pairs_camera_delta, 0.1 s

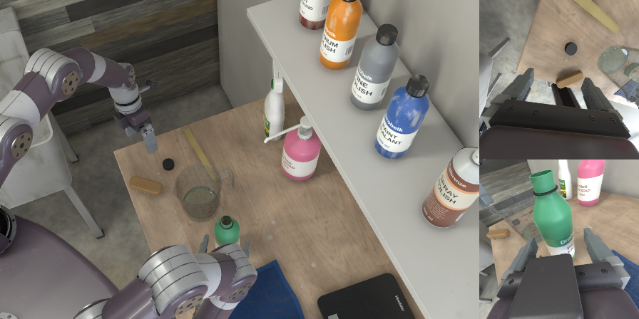R -34 217 1456, 18 -69 70, 98 17 -8, 94. L -271 -56 1586, 12 68 72, 67 48 -57, 94. Camera 1476, 0 -49 -87

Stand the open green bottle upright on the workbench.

R: position x=-4 y=+23 z=-27 rotation rx=+0.2 ry=+0.8 rz=+2.4 | L: position x=-9 y=-9 z=-22 rotation rx=-0.2 ry=-0.1 rz=+0.1 grip=+1
